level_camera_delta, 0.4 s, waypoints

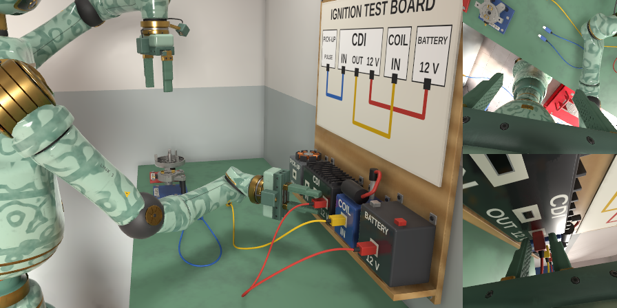R 182 355 887, 83 1 -55, 1 -100 0, 28. L -182 114 1073, 0 100 0, 51 0 -86, 110. Base. Camera 1291, 0 26 96, 100 1 0

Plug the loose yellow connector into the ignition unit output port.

R483501511501499500500 L500500500
